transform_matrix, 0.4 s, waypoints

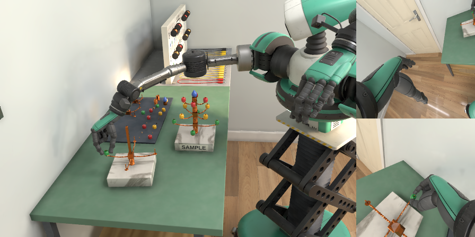R 757 -258 921, 9 24 -97, 94 -33 0, 6, tips 15 33 125, 15 62 126, 6 45 62, -11 43 56, -22 42 51. L 401 269 1187, 0 0 -100, -100 0 0, 96, tips 15 12 123, 21 -106 124, 4 -106 125, -13 -107 122, -28 -104 102. Base. Camera 996 698 1537, -43 -77 -47, -86 51 -6
right matrix: 0.316 0.945 0.089 0.757 0.913 -0.328 0.242 -0.258 0.258 0.005 -0.966 0.921; gripper: 0.006; thumb: 0.015 0.033 0.125; index: 0.015 0.062 0.126; middle: 0.006 0.045 0.062; ring: -0.011 0.043 0.056; little: -0.022 0.042 0.051
left matrix: 0.001 -1.000 0.000 0.401 -1.000 -0.001 0.001 0.269 -0.001 0.000 -1.000 1.187; gripper: 0.096; thumb: 0.015 0.012 0.123; index: 0.021 -0.106 0.124; middle: 0.004 -0.106 0.125; ring: -0.013 -0.107 0.122; little: -0.028 -0.104 0.102
base: 0.000 0.000 0.000

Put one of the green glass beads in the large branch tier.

right matrix: 0.327 0.940 0.092 0.751 0.909 -0.340 0.240 -0.272 0.257 0.005 -0.966 0.942; gripper: 0.012; thumb: 0.015 0.027 0.125; index: 0.016 0.067 0.126; middle: 0.006 0.045 0.064; ring: -0.011 0.043 0.058
